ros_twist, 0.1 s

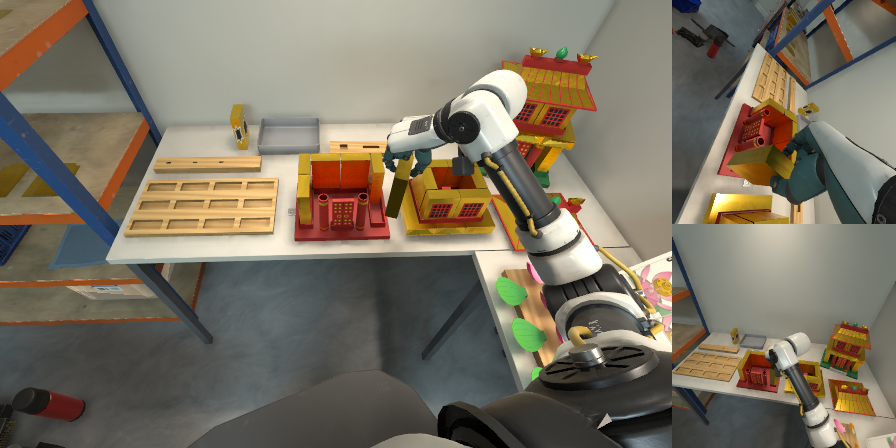R 483 -339 245, 20 -17 -97, 63 77 -1, 15, tips 15 25 124, 15 65 125, 6 44 66, -10 42 59, -22 41 53. Base. Camera 82 -33 692, 56 -23 -79, -36 -93 1

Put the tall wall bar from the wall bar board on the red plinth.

twist: {linear: {x: 0.106, y: 0.010, z: -0.138}, angular: {x: -0.01, y: 0.03, z: 0.67}}
gripper: {position: 0.000}
thumb: {thumb_x: 0.000, thumb_y: 0.000, thumb_z: 0.000}
index: {index_x: 0.000, index_y: 0.000, index_z: 0.000}
middle: {middle_x: 0.000, middle_y: 0.000, middle_z: 0.000}
ring: {ring_x: 0.000, ring_y: 0.000, ring_z: 0.000}
little: {little_x: 0.000, little_y: 0.000, little_z: 0.000}
cmd_vel: {linear: {x: 0.000, y: 0.000}, angular: {z: 0.00}}
